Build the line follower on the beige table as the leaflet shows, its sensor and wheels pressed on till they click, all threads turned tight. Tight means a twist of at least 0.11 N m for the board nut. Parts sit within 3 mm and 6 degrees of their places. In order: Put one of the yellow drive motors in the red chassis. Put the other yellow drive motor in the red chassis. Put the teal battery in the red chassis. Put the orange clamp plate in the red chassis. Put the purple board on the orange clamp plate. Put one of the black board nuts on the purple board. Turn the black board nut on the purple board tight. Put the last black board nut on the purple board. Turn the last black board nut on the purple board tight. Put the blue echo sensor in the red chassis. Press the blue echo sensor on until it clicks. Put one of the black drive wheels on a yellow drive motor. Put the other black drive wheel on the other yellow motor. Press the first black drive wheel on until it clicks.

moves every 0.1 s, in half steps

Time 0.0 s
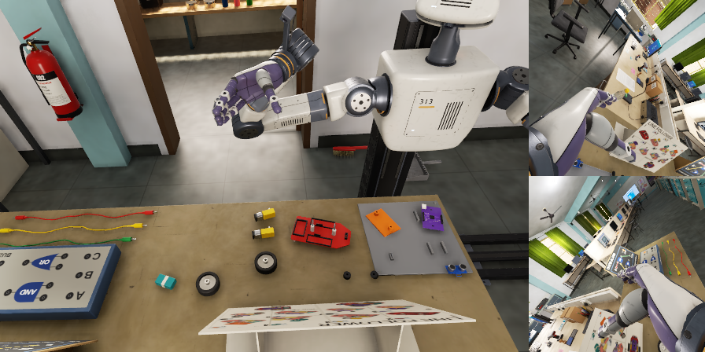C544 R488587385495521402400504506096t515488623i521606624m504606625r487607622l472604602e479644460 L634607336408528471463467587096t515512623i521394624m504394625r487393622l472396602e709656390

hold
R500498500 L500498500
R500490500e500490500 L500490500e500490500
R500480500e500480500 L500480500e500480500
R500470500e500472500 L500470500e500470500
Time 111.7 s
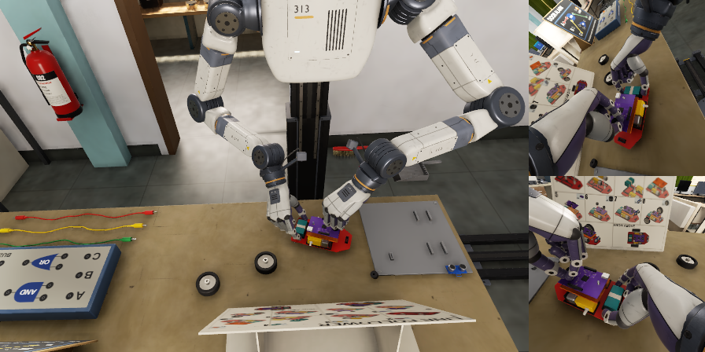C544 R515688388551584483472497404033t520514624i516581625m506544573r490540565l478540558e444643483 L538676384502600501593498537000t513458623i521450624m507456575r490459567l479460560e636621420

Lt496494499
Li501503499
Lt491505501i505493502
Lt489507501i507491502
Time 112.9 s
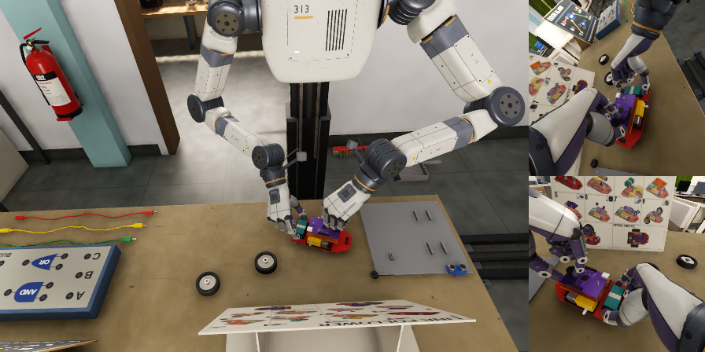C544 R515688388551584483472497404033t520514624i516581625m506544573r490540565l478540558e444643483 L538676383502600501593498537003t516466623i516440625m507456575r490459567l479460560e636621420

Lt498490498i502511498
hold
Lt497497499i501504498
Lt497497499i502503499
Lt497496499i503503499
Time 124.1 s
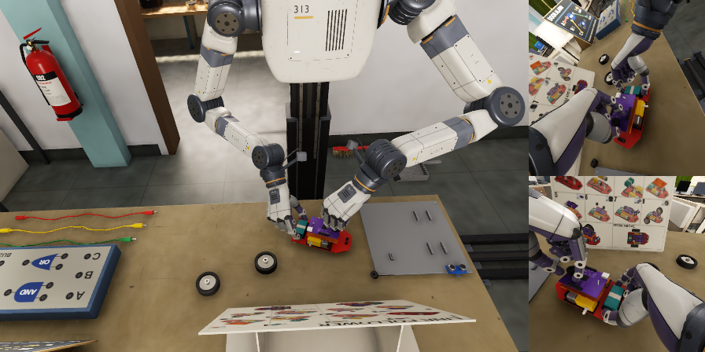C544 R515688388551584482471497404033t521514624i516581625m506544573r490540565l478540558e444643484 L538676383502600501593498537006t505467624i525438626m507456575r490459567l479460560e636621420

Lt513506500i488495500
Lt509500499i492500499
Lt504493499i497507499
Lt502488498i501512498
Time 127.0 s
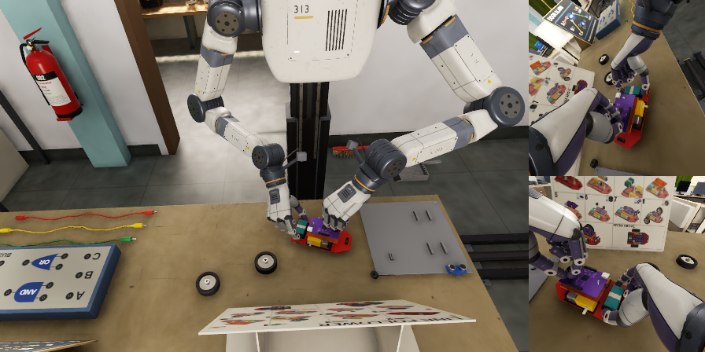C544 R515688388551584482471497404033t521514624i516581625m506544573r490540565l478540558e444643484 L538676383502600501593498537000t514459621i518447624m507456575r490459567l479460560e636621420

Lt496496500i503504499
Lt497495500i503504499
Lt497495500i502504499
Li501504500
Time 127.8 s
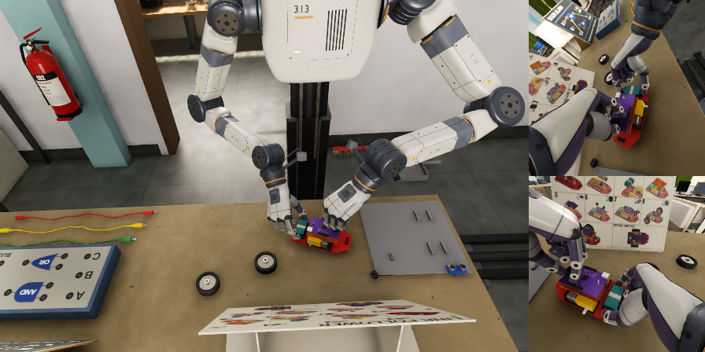C544 R515688388551584482471497404033t521514624i516581625m506544573r490540565l478540558e444643484 L538676383502600501593498537000t502463624i529443626m507456575r490459567l479460560e636621420

Lt507508500i493492500
Lt513507500i488493500
Lt513505500i489496500
Lt508499499i493502499
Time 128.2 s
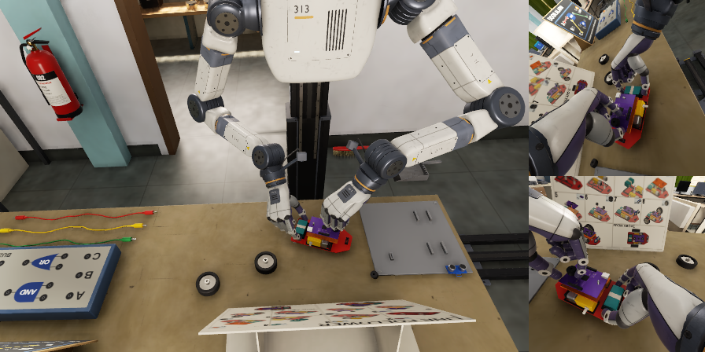C544 R515688388551584482471497404033t521514624i516581625m506544573r490540565l478540558e444643484 L538676383502600501593498537011t513471624i518435626m507456575r490459567l479460560e636621420

Lt503492498i498508498
Lt501487498i501513498
Lt498489498i502512498
hold
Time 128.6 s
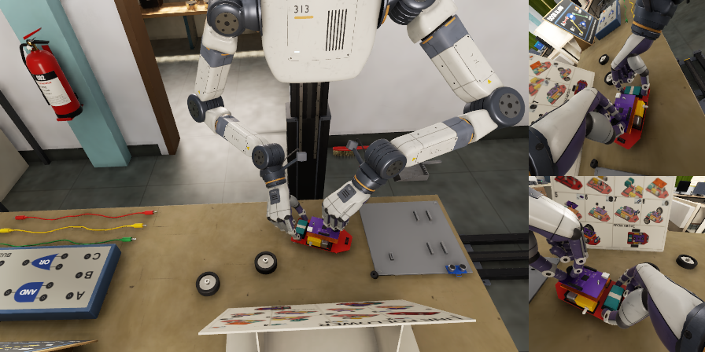C544 R515688388551584482471497404033t521514624i516581625m506544573r490540565l478540558e444643484 L538676383502600501593498537000t516460622i516445625m507456575r490459567l479460560e636621420

Lt497497499
Lt497497499i502503499
Lt497496499i503503499
Lt497496500i504504499
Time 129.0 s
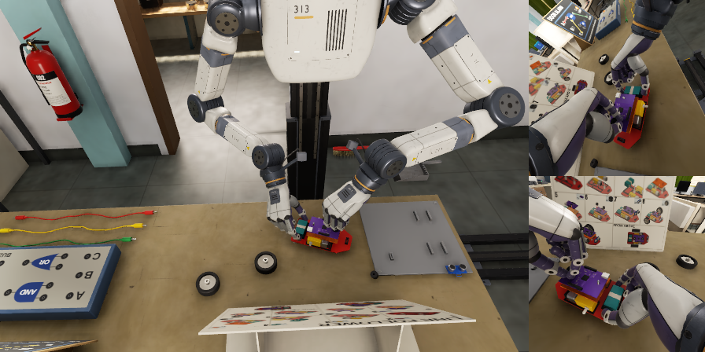C544 R515688388551584482471497404033t521514624i516581625m506544573r490540565l478540558e444643484 L538676383502600501593498537000t513458622i519448624m507456575r490459567l479460560e636621420

Lt497495500i503504499
Li503504499
Lt498495499i502504499
Lt493504501i504494502
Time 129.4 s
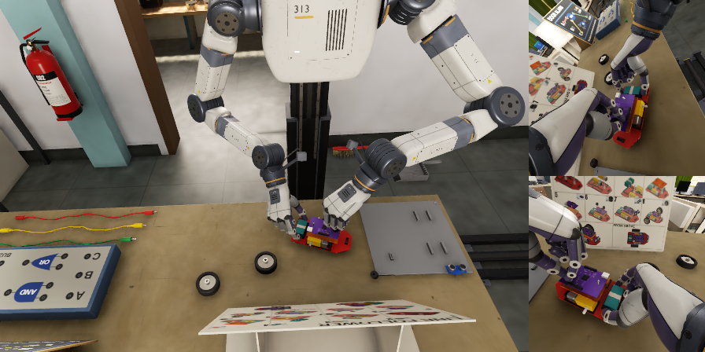C544 R515688388551584482471497404033t521514624i516581625m506544573r490540565l478540558e444643484 L538676383502600501593498537000t511457623i523451624m507456575r490459567l479460560e636621420

Lt490506501i505492502
Lt490507501i506491502
Lt495506500i503493501
Lt503507500i496493501
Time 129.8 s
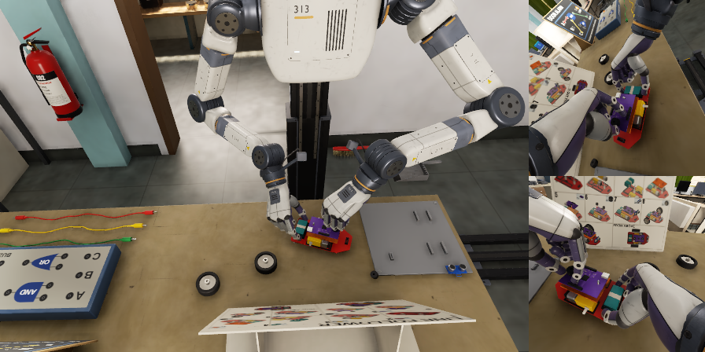C544 R515688388551584482471497404033t521514624i516581625m506544573r490540565l478540558e444643484 L538676383502600501593498537002t502465624i529440626m507456575r490459567l479460560e636621420

Lt511508500i490493500
Lt513506500i487495500
Lt510501499i491500499
Lt505495499i496506499
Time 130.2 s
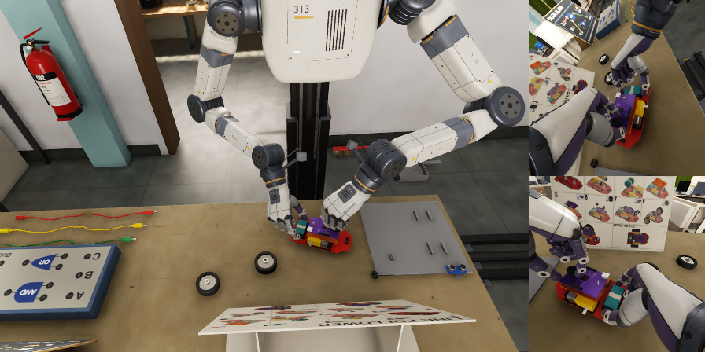C544 R515688388551584482471497404033t521514624i516581625m506544573r490540565l478540558e444643484 L538676383502600501593498537011t514471624i516435626m507456575r490459567l479460560e636621420

Lt502489498i500512498
Lt501488498i502512498
Lt498491498i502509498
L501502497
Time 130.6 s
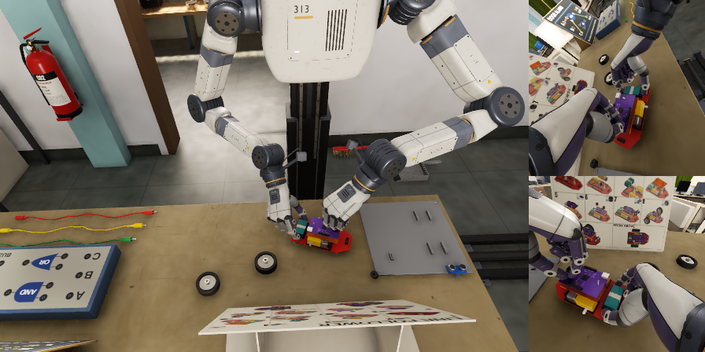C544 R515688388551584482471497404033t521514624i516581625m506544573r490540565l478540558e444643484 L538676383502600501593498537000t516459622i517446624m507456575r490459567l479460560e636621420

Lt497497499i502503499
Lt497497499
Lt496496500i503504499
Lt496496500i503504499
Lt496495500i503505499
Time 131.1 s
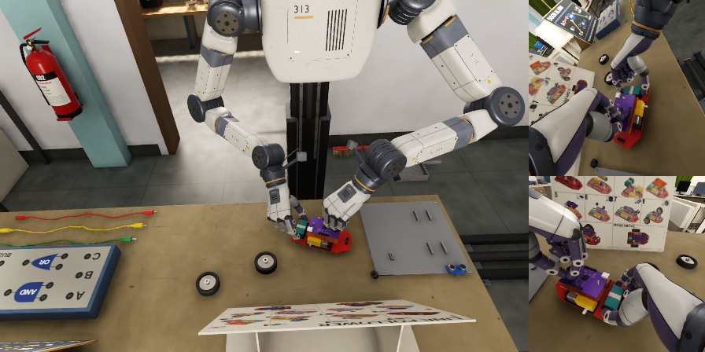C544 R515688388551584482471497404033t521514624i516581625m506544573r490540565l478540558e444643484 L538676383502600501593498537000t512458623i520448624m507456575r490459567l479460560e636621420

Lt497495499i502505499
Lt498495499
Lt492506501i505493502
Lt490508501i507490502
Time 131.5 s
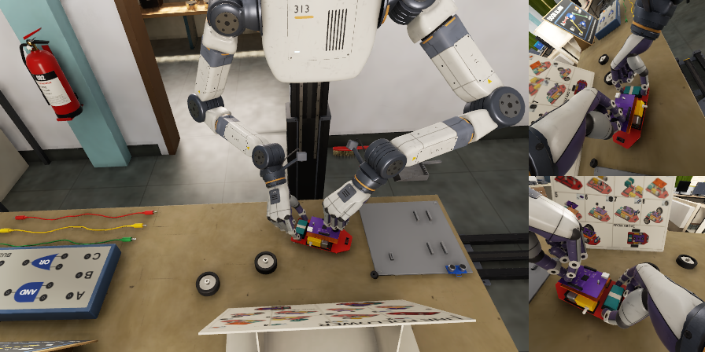C544 R515688388551584482471497404033t521514624i516581625m506544573r490540565l478540558e444643484 L538676383502600501593498537000t510457623i523450624m507456575r490459567l479460560e636621420

Lt491508500i506490502
Lt499507500i500492501
Lt508507500i492493500
Lt513507500i487494500
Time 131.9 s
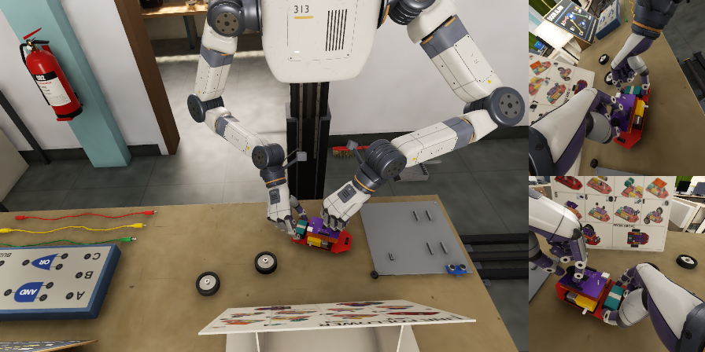C544 R515688388551584482471497404033t521514624i516581625m506544573r490540565l478540558e444643484 L538676383502600501593498537006t505467624i526438626m507456575r490459567l479460560e636621420

Lt511503500i489498500
Lt507498499i494503499
Lt503491498i499510498
Lt501487497i501513497
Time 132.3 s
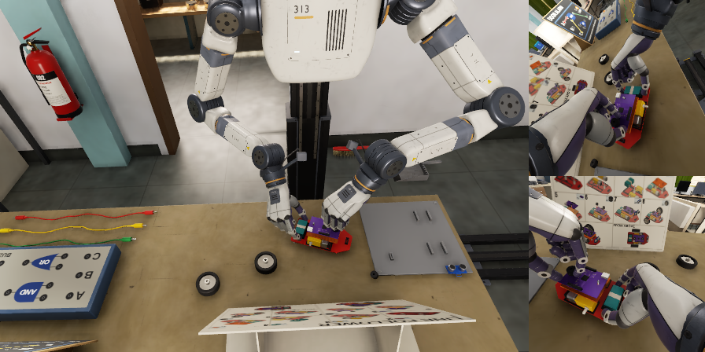C544 R515688388551584482471497404033t521514624i516581625m506544573r490540565l478540558e444643484 L538676383502600501593498537006t516468623i515439625m507456575r490459567l479460560e636621420

Lt498490498i502511498
hold
Lt497497499i502503499
Lt497497500i502503499
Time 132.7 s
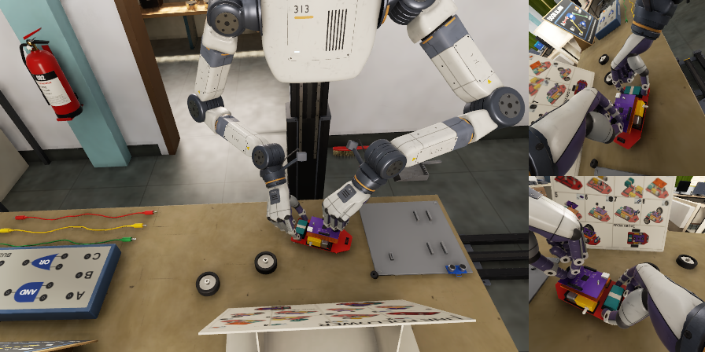C544 R515688388551584482471497404033t521514624i516581625m506544573r490540565l478540558e444643484 L538676383502600501593498537000t514459622i518447624m507456575r490459567l479460560e636621420

Lt497496500i503503499
Lt496496500i503504499
Lt497495499i503504499
Lt497495499i502504499
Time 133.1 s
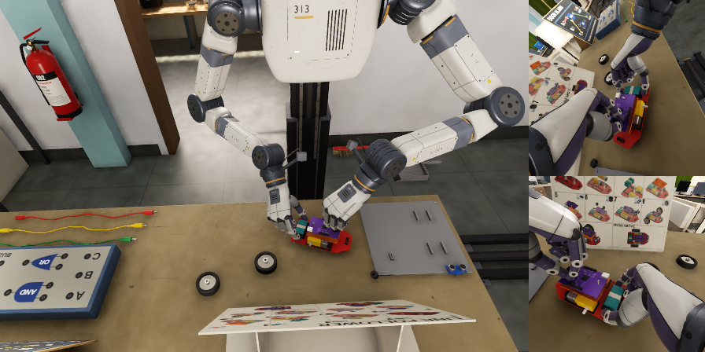C544 R515688388551584482471497404033t521514624i516581625m506544573r490540565l478540558e444643484 L538676383502600501593498537000t512458623i521449624m507456575r490459567l479460560e636621420

Lt498494499i502504499
Lt492505501i504494502
Lt490507501i506491503
Lt490507500i506491502
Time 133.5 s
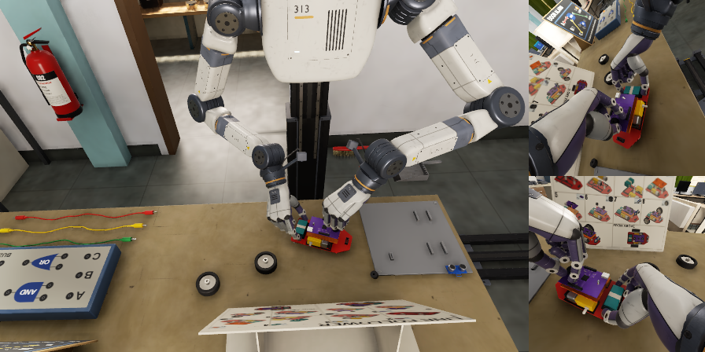C544 R515688388551584482471497404033t521514624i516581625m506544573r490540565l478540558e444643484 L538676383502600501593498537000t504462624i527444626m507456575r490459567l479460560e636621420

Lt497506500i502493501
Lt505507500i495493500
Lt512508500i489493500
Lt513506500i488495500
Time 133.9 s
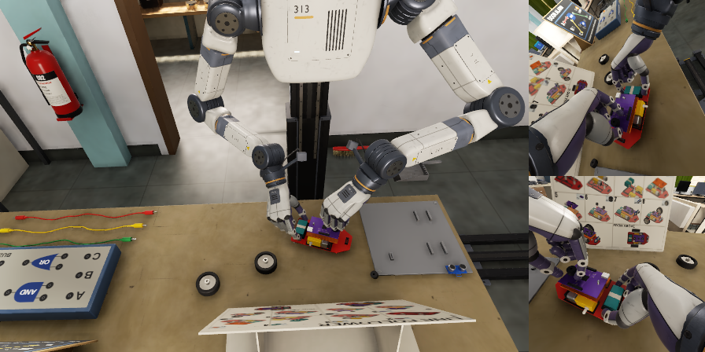C544 R515688388551584482471497404033t521514624i516581625m506544573r490540565l478540558e444643484 L538676383502600501593498537010t510470624i521435626m507456575r490459567l479460560e636621420

Lt509500500i492501500
Lt504493499i497507499
Lt502488498i501513498
Lt499488497i502512497
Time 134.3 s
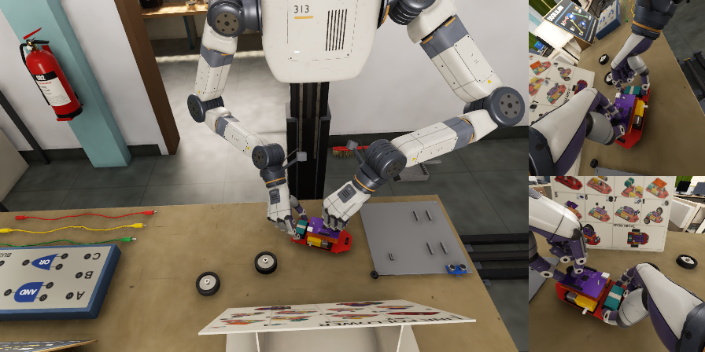C544 R515688388551584482471497404033t521514624i516581625m506544573r490540565l478540558e444643484 L538676383502600501593498537000t517463623i516443625m507456575r490459567l479460560e636621420

Lt498492498
Lt497496499
Lt497497499i502503499
Lt497497499i503503499
Lt496496499i503504499
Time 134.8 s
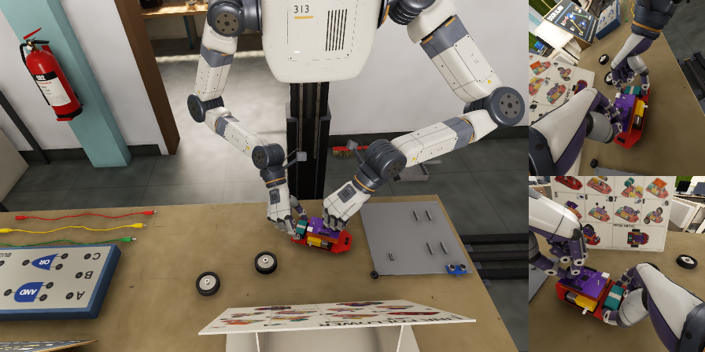C544 R515688388551584482471497404033t521514624i516581625m506544573r490540565l478540558e444643484 L538676383502600501593498537000t513458622i519447624m507456575r490459567l479460560e636621420

Lt497495500i503504499
Lt497495500i502504499
Lt497495500i502504500
Lt493504501i504495502
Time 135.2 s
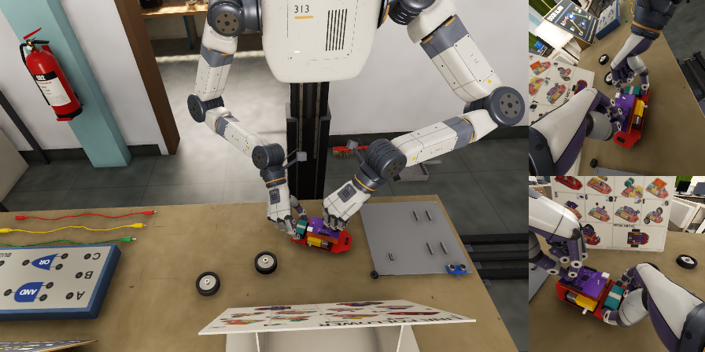C544 R515688388551584482471497404033t521514624i516581625m506544573r490540565l478540558e444643484 L538676383502600501593498537000t511457623i522450624m507456575r490459567l479460560e636621420

Lt491506501i505493502
Lt490507501i506491502
Lt494506500i503493501
Lt503507500i498493501
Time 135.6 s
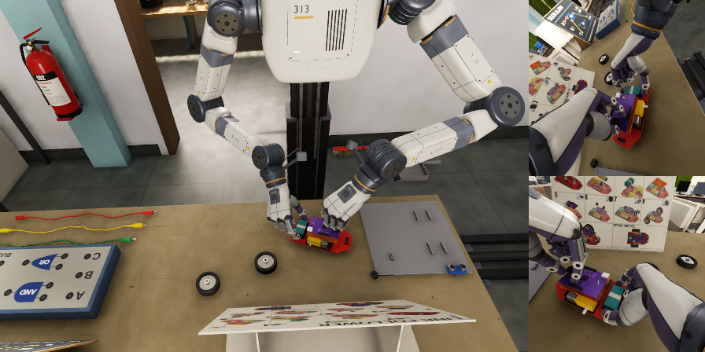C544 R515688388551584482471497404033t521514624i516581625m506544573r490540565l478540558e444643484 L538676383502600501593498537001t501464624i528441626m507456575r490459567l479460560e636621420

Lt510507500i491493500
Lt514506500i488495500
Lt511502499i490499499
Lt506496499i495505499
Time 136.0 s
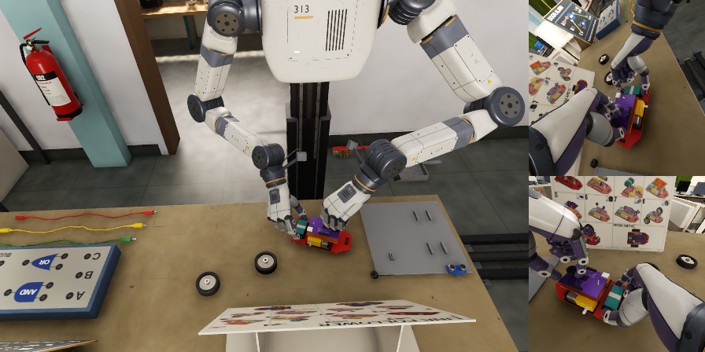C544 R515688388551584482471497404033t521514624i516581625m506544573r490540565l478540558e444643484 L538676383502600501593498537011t515471624i517435626m507456575r490459567l479460560e636621420

Lt502490498i500510498
Lt501488498i502513498
Lt498491498
Lt497495499
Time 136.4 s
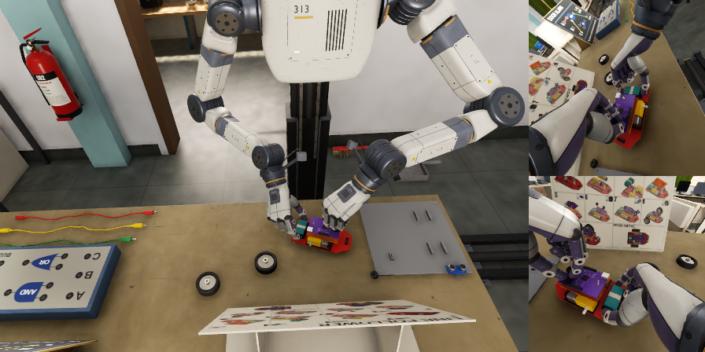C544 R515688388551584482471497404033t521514624i516581625m506544573r490540565l478540558e444643484 L538676383502600501593498537000t516460622i517447624m507456575r490459567l479460560e636621420

Lt496497499i501503499
Lt497497499i503503498
Lt497496499
Lt497495500i504504499
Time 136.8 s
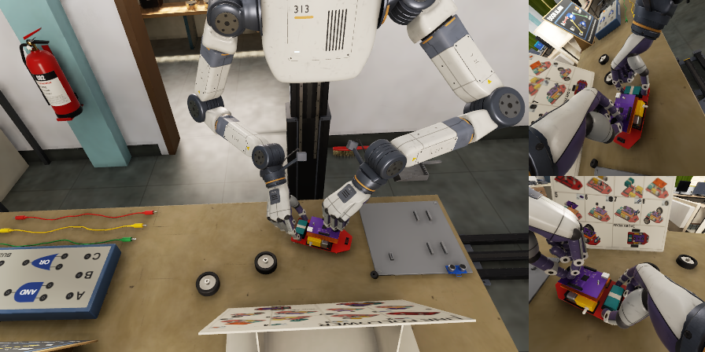C544 R515688388551584482471497404033t521514624i516581625m506544573r490540565l478540558e444643484 L538676383502600501593498537000t513459622i519448623m507456575r490459567l479460560e636621420

Lt497495500
Lt497495500i502504500
Lt498495499i501504499
Lt492505501i504494502
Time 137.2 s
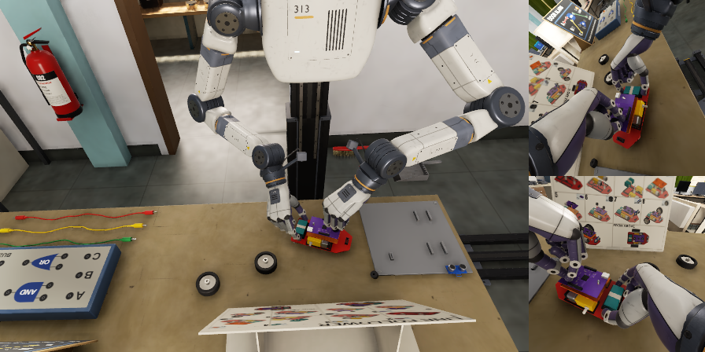C544 R515688388551584482471497404033t521514624i516581625m506544573r490540565l478540558e444643484 L538676383502600501593498537000t511457623i523451624m507456575r490459567l479460560e636621420

Lt490507501i507491502
Lt490508500i506490502
Lt498507500i501492501
Lt507508500i493493500
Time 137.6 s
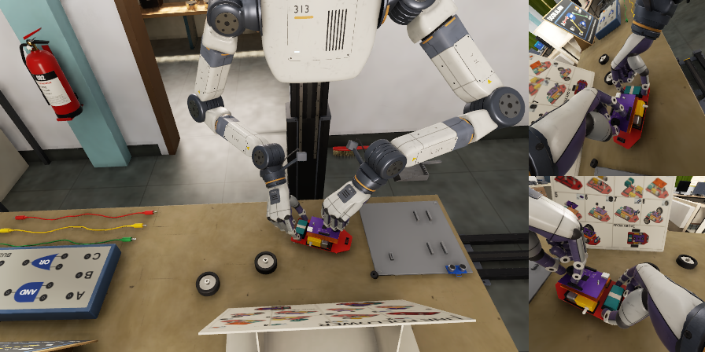C544 R515688388551584482471497404033t521514624i516581625m506544573r490540565l478540558e444643484 L538676383502600501593498537002t502465624i529441626m507456575r490459567l479460560e636621420

Lt513507500i488494500
Lt512505500i488496500
Lt508499499i493502500
Lt503492499i498508499
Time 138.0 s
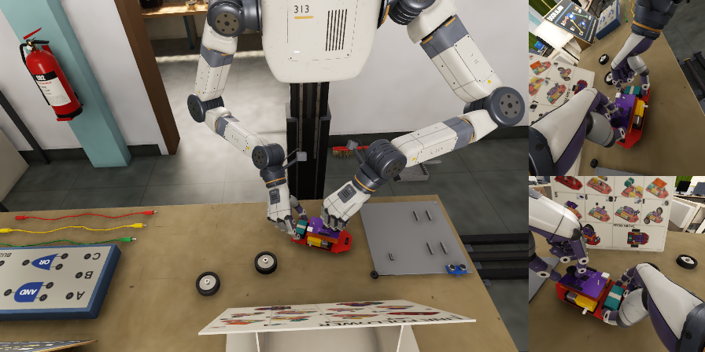C544 R515688388551584482471497404033t521514624i516581625m506544573r490540565l478540558e444643484 L538676383502600501593498537011t515471624i515435626m507456575r490459567l479460560e636621420

Lt501487498i501513498
Lt498489498i502512498
Li502508498
L501502497t498497499
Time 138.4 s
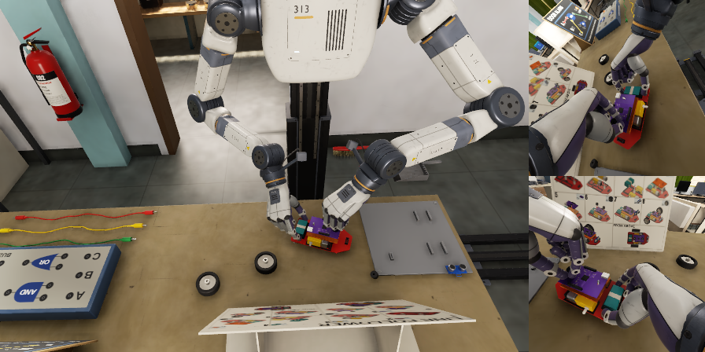C544 R515688388551584482471497404033t521514624i516581625m506544573r490540565l478540558e444643484 L538676383502600501593498537000t515459622i517447624m507456575r490459567l479460560e636621420

Lt497497499i502503498
Lt497496499i503503498
Lt496496500i503504499
Lt497495500i503504500
Lt497495500i502504500
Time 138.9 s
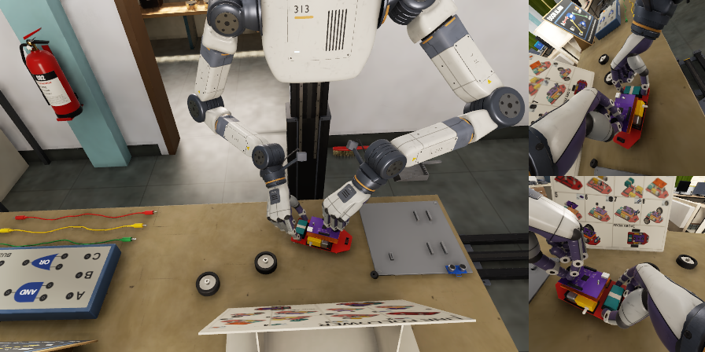C544 R515688388551584482471497404033t521514624i516581625m506544573r490540565l478540558e444643484 L538676383502600501593498537000t512458623i521449624m507456575r490459567l479460560e636621420

Lt498494499i502504499
Lt493504501i505495502
Lt491506501i506492502
Lt490507500i506491502
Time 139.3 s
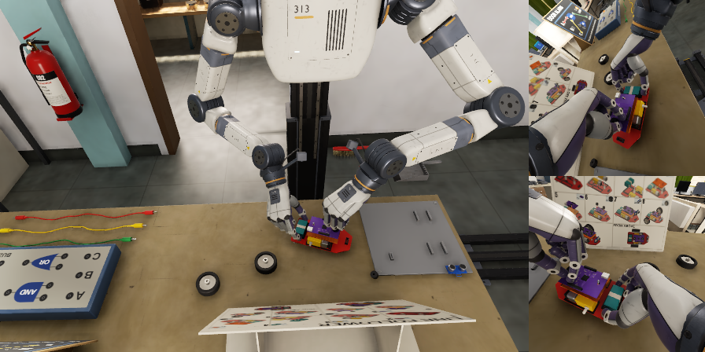C544 R515688388551584482471497404033t521514624i516581625m506544573r490540565l478540558e444643484 L538676383502600501593498537000t507460624i526446626m507456575r490459567l479460560e636621420

Lt495506499i502493500
Lt503507500i496493500
Lt511508500i490493500
Lt513506500i487495500
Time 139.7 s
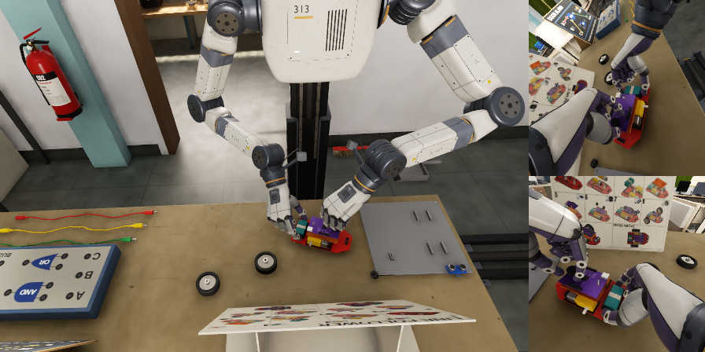C544 R515688388551584482471497404033t521514624i516581625m506544573r490540565l478540558e444643484 L538676383502600501593498537007t506468624i524437626m507456575r490459567l479460560e636621420

Lt510501500i491499500
Lt505495499i496506499
Lt502489498i501512498
Lt501488497i502513497
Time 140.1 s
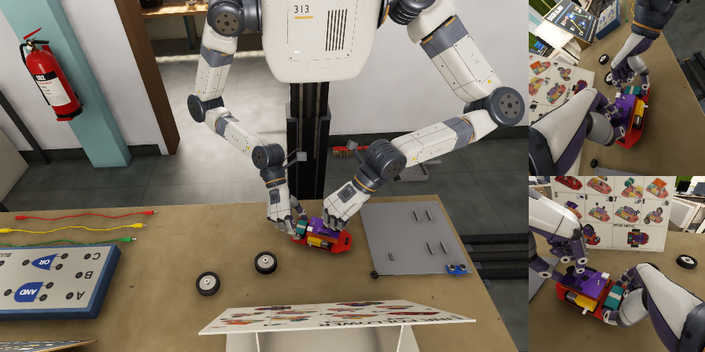C544 R515688388551584482471497404033t521514624i516581625m506544573r490540565l478540558e444643484 L538676383502600501593498537003t516466623i516440625m507456575r490459567l479460560e636621420

Lt498491498
hold
Lt497497499i502503499
Lt497497499i503503499
